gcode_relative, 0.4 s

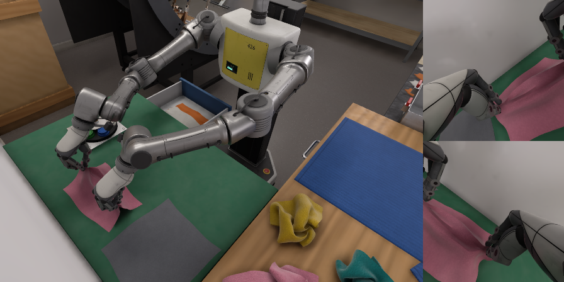R 863 -106 893, 2 0 -100, 100 3 2, 0, tips 16 36 133, 25 49 134, 7 49 135, -11 46 60. L 865 92 892, 2 0 -100, -100 4 -2, 0, tips 16 -38 135, 26 -52 135, 6 -53 136, -11 -46 60. Base. Camera 992 555 1593, -55 -44 -71, -67 74 6

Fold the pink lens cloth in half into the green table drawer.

T1 G91 G1 X-1.3 Y-0.4 Z11.4
T1 M100 (thumb) 0.0 -0.1 0.0
T2 G91 G1 X-1.1 Y0.2 Z11.5 A0.0 B0.0 C0.0 S0.6
